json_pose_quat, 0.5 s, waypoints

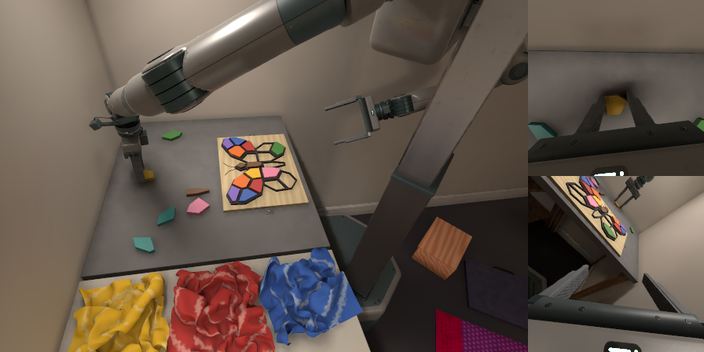R 233 -85 57, 74 54 -41, 65 -39 66, 128. L 607 535 7, 3 4 -100, 84 -54 0, 51. Base. Camera -126 853 691, 42 -59 -69, -78 -62 5
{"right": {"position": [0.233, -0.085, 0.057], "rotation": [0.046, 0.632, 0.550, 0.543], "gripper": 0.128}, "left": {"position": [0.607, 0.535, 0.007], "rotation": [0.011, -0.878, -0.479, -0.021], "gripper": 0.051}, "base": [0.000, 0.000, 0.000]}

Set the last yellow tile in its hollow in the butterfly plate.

{"left": {"position": [0.602, 0.529, 0.034], "rotation": [0.014, -0.881, -0.472, -0.021], "gripper": 0.045}}
